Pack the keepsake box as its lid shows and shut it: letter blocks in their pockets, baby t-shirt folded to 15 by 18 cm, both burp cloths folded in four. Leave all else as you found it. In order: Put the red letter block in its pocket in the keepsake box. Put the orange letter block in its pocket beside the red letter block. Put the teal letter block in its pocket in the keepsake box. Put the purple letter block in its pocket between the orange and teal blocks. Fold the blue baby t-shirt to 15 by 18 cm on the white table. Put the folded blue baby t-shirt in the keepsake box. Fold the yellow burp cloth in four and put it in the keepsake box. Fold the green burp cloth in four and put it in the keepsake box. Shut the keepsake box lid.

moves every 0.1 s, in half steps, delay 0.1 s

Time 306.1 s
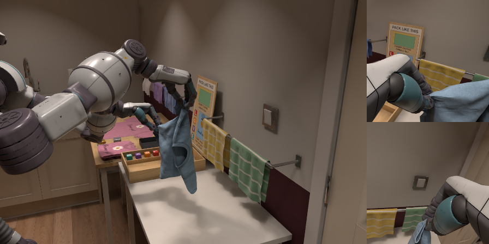C518 R499568521527591530596477483000t516551653i527565655m506566655e406562412 L469606555562573472443518420000t521452655i529433656m506437654e381634636

R490506478490478497500 L488474513509522514500
R487508481490478495500 L490474514512522511500
R485506482490480495500 L489474512515522507500e505462532
R485508482492480494500 L491478510517520507500
R485506482492480494500 L493476509517520505500
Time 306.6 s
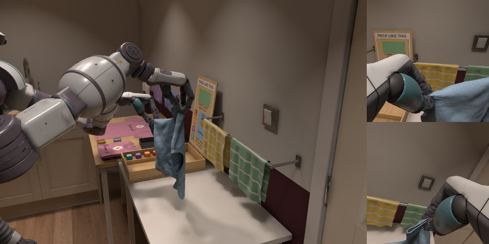C518 R495570516525593525596473504000t516551653i527565655m506567655e400563404 L466599558548582470427519435000t521452654i529433656m506437654e382626644

R484508484492480494500 L493478509517522505500
R484506484492482494500 L493476509517522505500
R483508487492482494500e477498476 L494476508517522505500
R482508485492482494500e478496478 L494476508517522505500
R483508487492480496500e477500476 L494476506515522506500
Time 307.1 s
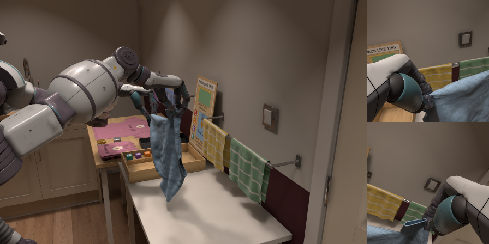C518 R491572511527594522592468523000t516551653i527565655m506567655e394564398 L463594561539589475415525454000t521452654i529433656m506437654e383617650

R482508485492480496500 L494476506515520506500
R483508487494480494500 L496476508517520505500
R483508487494482494500 L496476508517522505500
R483508489492484496500 L496480506514520504500e500466519
R486506490494486496500 L496482506511516502500
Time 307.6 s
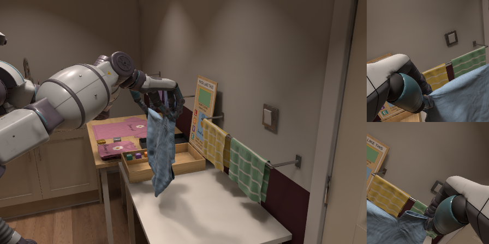C518 R487574508528594520586466539000t516551653i527565655m506567655e388565392 L462588563532593482407526473000t521452654i529433656m506437654e384609655

R491504493495488498500 L498486505510512503500
R494506494497492499500 L499492503505508502500
L500494500503504501500
hold
hold
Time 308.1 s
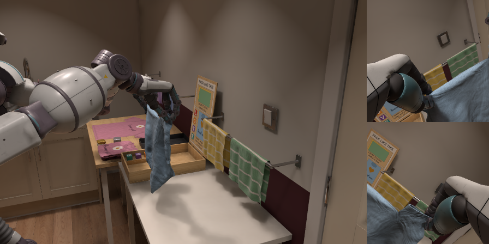C518 R484576506529594519580465549000t516551653i527565655m506567655e385565390 L461585564528595486404526486000t521451654i529433656m506437654e384604657

R498498501498498501500
hold
R500500500500500500500
hold
hold
